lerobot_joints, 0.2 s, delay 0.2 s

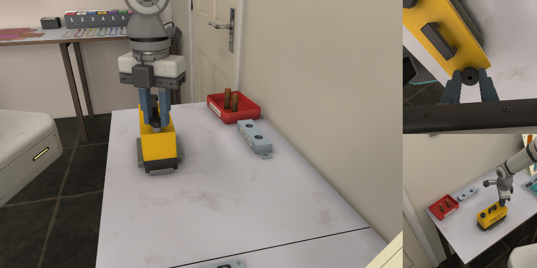R joints -25 16 128 1 36 -59, 414 165 937, -1 0 -100, 99 -11 -1, 25. Torso joints 493. Base. Camera 605 -312 1182, -18 86 -49, 98 20 -1
{"j1.pos": -24.9, "j2.pos": 15.7, "j3.pos": 128.5, "j4.pos": 0.5, "j5.pos": 36.2, "j6.pos": -59.2, "grip.pos": 23, "t1.pos": 493.1, "forward.pos": 0.0, "left.pos": 0.0, "turn_left.pos": 0.0}

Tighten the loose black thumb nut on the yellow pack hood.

{"j1.pos": -25.1, "j2.pos": 15.7, "j3.pos": 128.5, "j4.pos": 0.2, "j5.pos": 36.2, "j6.pos": -5.1, "grip.pos": 0, "t1.pos": 493.1, "forward.pos": -0.1, "left.pos": 0.0, "turn_left.pos": 0.0}
